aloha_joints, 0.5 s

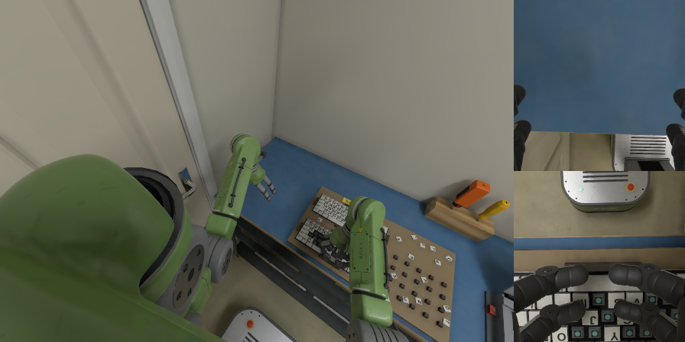R joints -20 -3 52 50 129 143 55, 449 -39 40, -22 0 -98, 0 100 0, 15, tips 18 -16 130, 18 15 130, -18 20 134, -18 -20 134. L joints 21 -27 81 56 47 -123 113, 490 333 133, 21 0 -98, 0 -100 0, 126, tips 18 74 147, 18 -74 147, -18 -74 147, -18 74 147. Torso joints 791. Base. Camera 98 47 785, 53 38 -76, 58 -81 0
[0.361, -0.474, 1.418, 0.983, 0.819, -2.147, 1.974, 1.00, 0.018, 0.074, 0.147, 0.018, -0.074, 0.147, -0.018, -0.074, 0.147, -0.018, 0.074, 0.147, -0.357, -0.047, 0.900, 0.872, 2.243, 2.499, 0.965, 0.12, 0.018, -0.016, 0.130, 0.018, 0.015, 0.130, -0.018, 0.020, 0.134, -0.018, -0.020, 0.134, 0.791, 0.000, 0.000, 0.000]

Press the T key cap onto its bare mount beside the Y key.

[0.362, -0.472, 1.416, 0.982, 0.818, -2.146, 1.973, 1.00, 0.018, 0.074, 0.147, 0.018, -0.074, 0.147, -0.018, -0.074, 0.147, -0.018, 0.074, 0.147, -0.049, -0.206, 1.113, 0.835, 2.111, 2.584, 0.598, 0.17, 0.018, -0.018, 0.130, 0.018, 0.019, 0.130, -0.018, 0.018, 0.131, -0.018, -0.018, 0.130, 0.791, 0.000, 0.000, 0.000]
